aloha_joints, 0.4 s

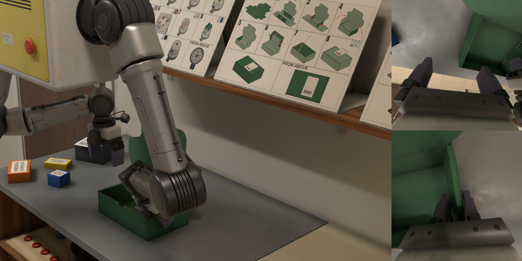R joints -1 31 -69 107 -21 -69 80, 241 -111 46, 50 0 -87, -1 -100 -1, 30. L joints -16 18 -32 127 7 -103 43, 231 139 157, 2 -2 -100, 9 -100 2, 94. Torso joints 557. Base. Camera -735 -1294 855, 64 69 -34, 74 -68 1
[-0.273, 0.316, -0.555, 2.221, 0.122, -1.790, 0.745, 1.00, -0.024, 0.538, -1.208, 1.862, -0.365, -1.204, 1.389, 0.32, 0.557, 0.000, 0.000, 0.000]

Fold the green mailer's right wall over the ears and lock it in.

[-0.275, 0.317, -0.555, 2.221, 0.121, -1.788, 0.745, 1.00, 0.017, 0.581, -1.186, 2.082, -0.163, -1.414, 1.283, 0.32, 0.557, 0.000, 0.000, 0.000]
